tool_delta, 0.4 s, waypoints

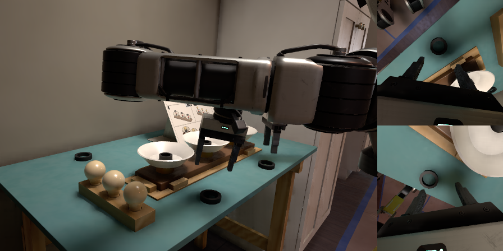R 305 301 928, 0 100 0, -3 0 100, 73. L 81 272 671, -15 99 7, -99 -15 1, 76. Base. Camera 367, 1 25 97, 100 -6 0

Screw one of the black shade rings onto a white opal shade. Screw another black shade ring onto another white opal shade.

R516472527501500451503 L520497555516509487500 B500500500
